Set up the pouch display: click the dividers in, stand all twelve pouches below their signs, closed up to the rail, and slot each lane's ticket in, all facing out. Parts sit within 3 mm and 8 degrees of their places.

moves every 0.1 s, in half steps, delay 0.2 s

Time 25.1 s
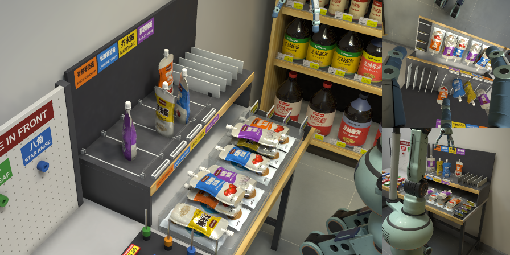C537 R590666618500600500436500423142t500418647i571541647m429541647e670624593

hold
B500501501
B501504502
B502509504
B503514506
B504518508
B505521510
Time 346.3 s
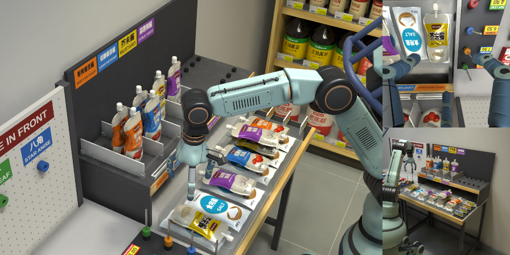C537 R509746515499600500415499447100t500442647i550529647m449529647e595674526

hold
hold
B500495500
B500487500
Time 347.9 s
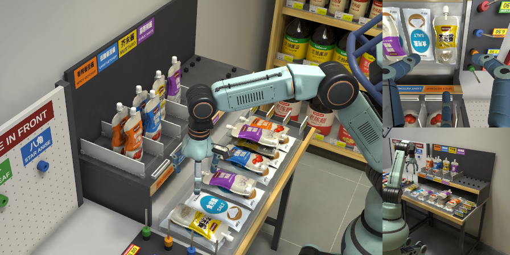C537 R513747521500600500416500446100t500442647i550529647m449529647e598674533

R503522500520458500500
R503526500524448500500
R504530498526442502500
R507530497526442502500
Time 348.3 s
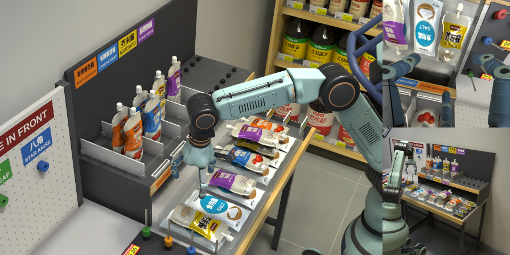C537 R513750522498599512433507426100t500442647i550529647m449529647e597675531

R506530499526440502500
R506528499526440502500
R506530499527440500500
R506530499527442500500
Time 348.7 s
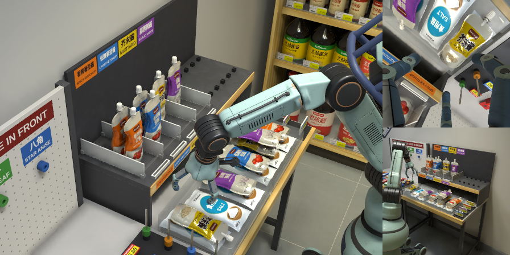C537 R514757522488595528471523407100t500442647i550529647m449529647e600673528

R506530499526442502500
R507530500526440502500
R507530500526442502500
R507530500526442502500
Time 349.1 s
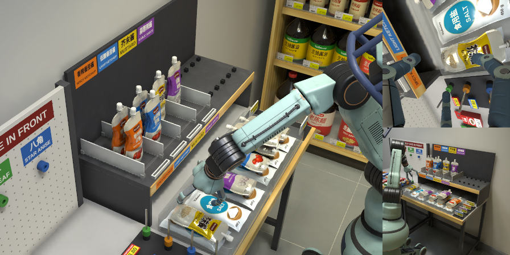C537 R514763522472588538512542410100t500442647i550529647m449529647e603671527

R507530500524442500500
R506530502524442500500
R506528502524446500500
R506524502520456500500
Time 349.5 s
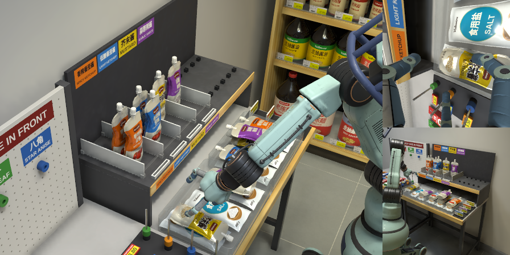C537 R515770522454580538547558434101t500442647i550529647m449529647e606668527

R503518502514466501500
R502512501510476500500
R502508501507484500500
R502504501504492501500
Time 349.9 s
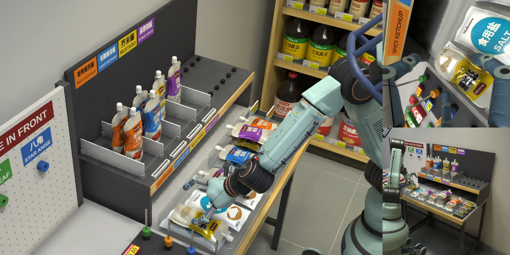C537 R516774523443575533564566460101t500442647i550529647m449529647e608668529

hold
hold
hold
R500516500
R503532500
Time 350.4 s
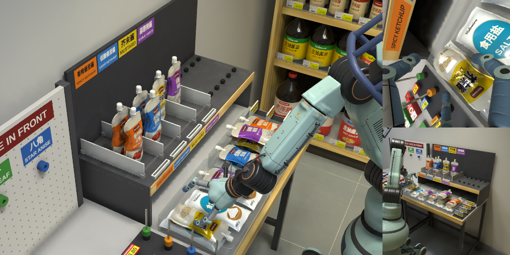C537 R516775523441574532565567465101t500442647i550529647m449529647e608668529

R504540501
R506536505
R509520514
R512506524
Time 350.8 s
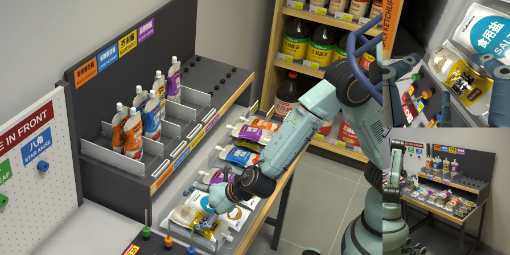C537 R516781523441574532565567465101t500442647i550529647m449529647e604670528

R515500528m501500500
R516500529m503500500
R514496525
R512490518500500500500m506500500
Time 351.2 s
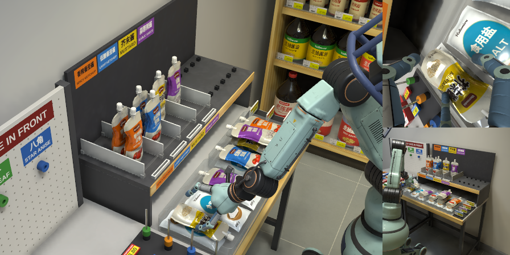C537 R518783527441574532565567465102t500442647i550529647m446529646e605669529

R503476502m506500500
R497464483497500500500t500498500i502501500m505501501
R497468470495500504500
R499482467492500504500m501500500
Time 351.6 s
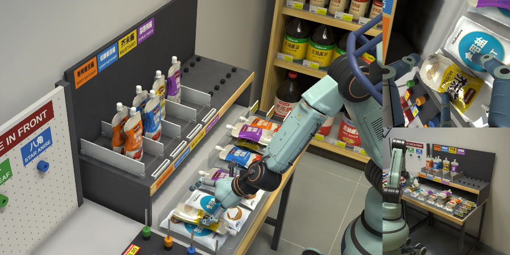C537 R521780530441574531565567465102t500442647i550529647m447530646e608667531

R499492477m498500500
hold
hold
hold
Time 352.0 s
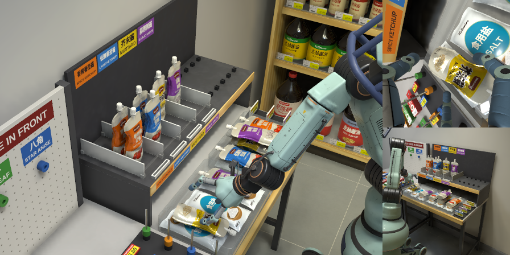C537 R520776524439574528564567462102t500440647i552530647m451530647e611666531

Rm499500500
hold
hold
hold
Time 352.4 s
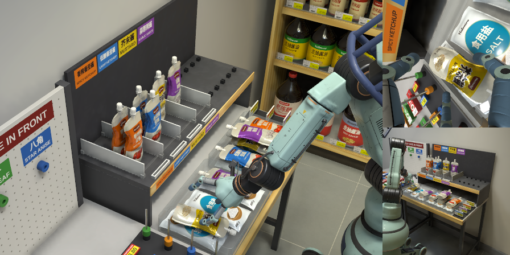C537 R520776524439574528564567462103t500440647i552530647m449530647e611666531

hold
hold
R498502499502492501500t500503500i498499500m502499500
R498506496503484500500t500506500i494497500m506496500
R496508495504478498500t500502500i498499500m502499500
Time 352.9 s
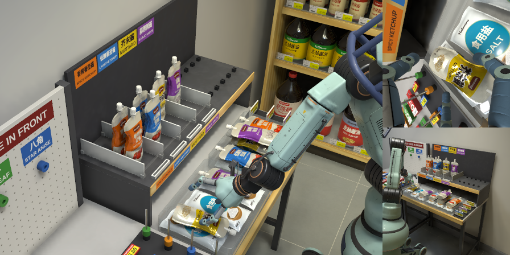C537 R520776524439574528564567462104t500440647i552530647m449530647e611666531

R496510495504478498500t500504500i495497500m505497500
R496520495501484498500t500498500i502501500m498501500
R498532496500492500500i502501500
R498536499500496500500t500498500
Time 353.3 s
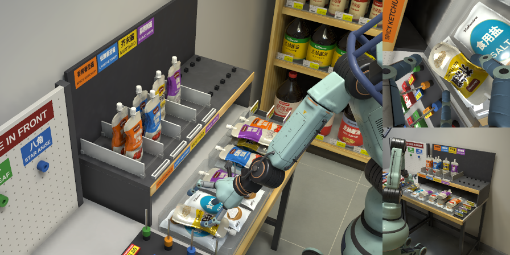C537 R519778523436574521570567474094t500445647i548527647m453527647e611666532

R500532500
R501528498
R500524497t500501500
R501514498t500505500i495497500m505497500
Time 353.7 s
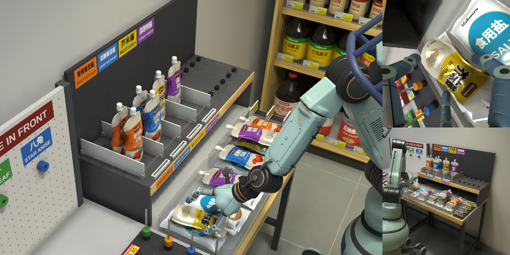C537 R519785522436574519570567476099t500442647i550529647m451529647e606668531

R501506498t500506500i496498500m503498500
R503502500t500504500i496498500m504498500
R503502500i496498500m504498500
R503502500t500501500i496498500m504498500
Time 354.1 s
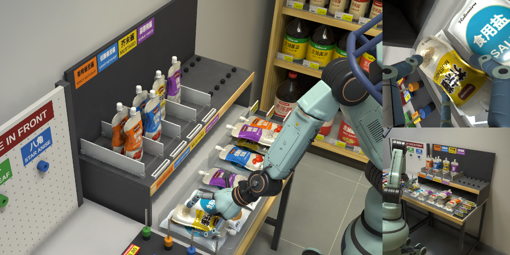C537 R519788522436574519570567476091t500447647i547527647m453527647e604670530

R503502500t500502500i496498500m504498500
R503502500t500504500i496498500m504498500
R503502500t500505500i496498500m505498500
R503502500t500505500i496498500
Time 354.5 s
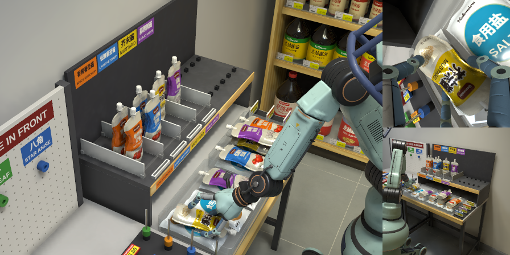C537 R520788522436574519570567476086t500448647i543525647m455525647e604670530

R503502500t500505500i496498500m510496500
R503504500t500505500i495498500m505499500
Rt500505500m510497500
R503502500t500505500i495498499m506500499
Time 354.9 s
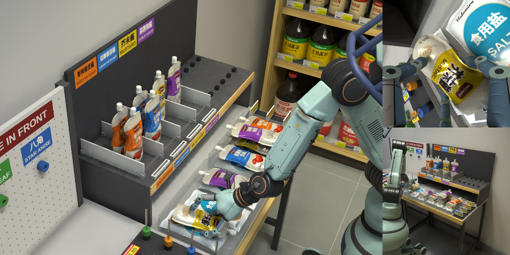C537 R520788521436574519570567476076t500455647i541523647m458521647e604670530

R503502500t500505500i490495499m511497499
R503502500t500505500m511497499
R503502500t500505500i491496500m509499500
R503498500t500505500i495499500m501503500
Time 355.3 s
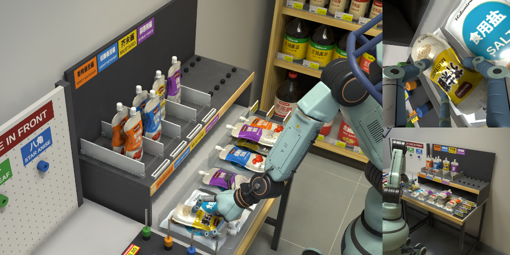C537 R521789521436574519570567476067t500461647i536519647m460519647e604670530

R502492501t500505500i494499500m501504499
R500486503t500505500i494498499
R499480502t500505500i494498499m503502499
R496472499t500505500i494498499m501501499
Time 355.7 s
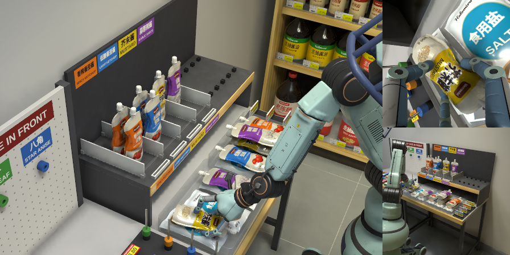C537 R521788521436574519570567476062t500468647i533518647m458521647e604670530

R493466500t500504500i494498499m501501500
R490464503m501501500
R490466503i494497499m501501500
R493478503m501500500
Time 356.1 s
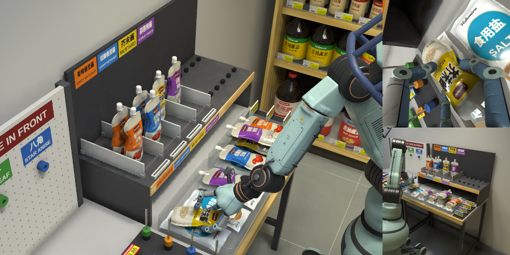C537 R520782522436574519570567476058t500473647i531518647m457524647e608668531

R497490500i494497499m500500499
Ri494497499m500500499
hold
Ri494497499m501500500
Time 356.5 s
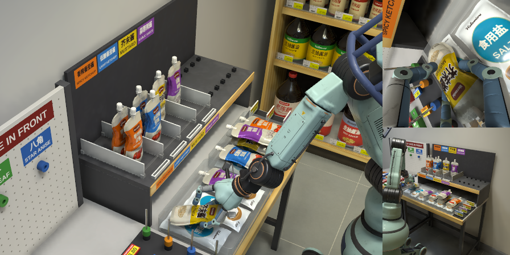C537 R519778522436574519570567476058t500474647i529517647m455525647e610666532

Rt500501500i497498499m503499500
R500498500500500497500t500504499i494496498m507497500
R496492502498500486500t500501500i495497499m506497500
R492486504493500475500t500499500m511494500
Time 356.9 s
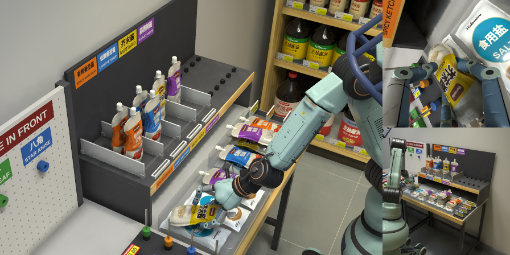C537 R519778522436574519570567476058t500475647i527516647m454526647e610666532

R489482505488500472500m511494500
R488482503489500470500
R488482503491500469500t500502500m502500500
R490484500491498469500t500506499i491496497m505498499
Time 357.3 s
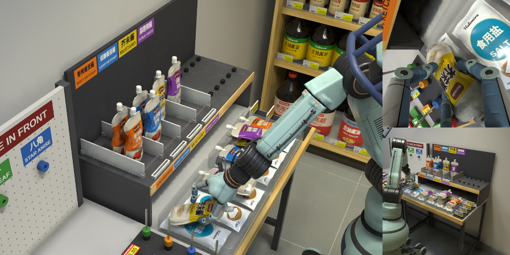C537 R517776523450585515581552472053t500474646i527515647m459523647e611666533

R488480503488498462500t500502499i494498498
R483474507483500448500t500502499i492497497m509496498
R479464505477502439500t500500501i496500499m503500499
R479458505476508438500t500503500i493498498m506498499
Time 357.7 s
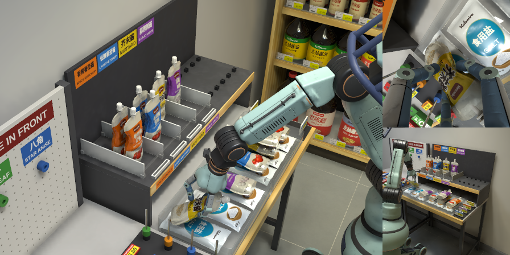C537 R515772524475596508592526470049t500478646i526513647m459522647e606669534

R483450507479520448500t500503499
R488442513480536456500t500496501i496500500m501501500
R493438520481550464500t500501500i495499499m505499500
R499438529483560476500t500503499i493498497m507497499
